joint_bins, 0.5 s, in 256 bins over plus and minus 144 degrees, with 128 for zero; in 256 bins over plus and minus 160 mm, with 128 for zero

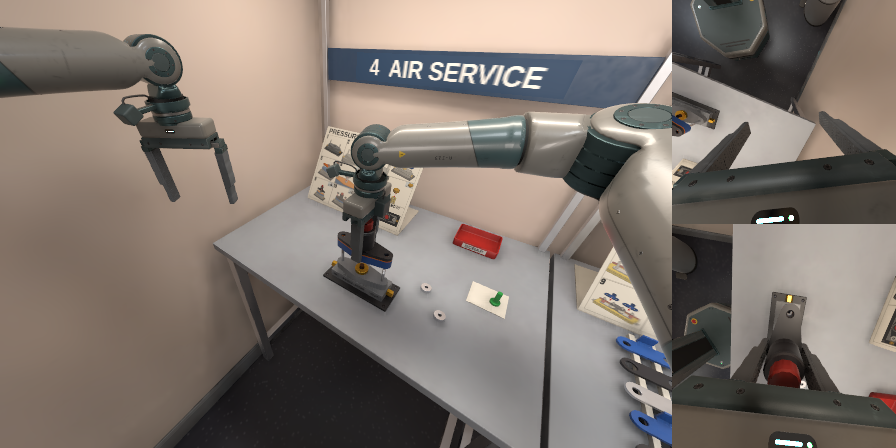R joints 106 18 -103 95 -76 81 16, 602 -31 978, 0 0 -100, 85 -53 0, 58. L joints 130 46 -122 93 117 -88 38, 611 344 1112, 0 0 -100, 0 100 0, 128. Torso joints 664. Base. Camera 144 7 1403, 79 5 -60, 7 -100 0

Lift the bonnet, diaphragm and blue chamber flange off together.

127 129 127 127 127 128 126 95 128 128 128 128 128 128 128 255 128 128 128 128
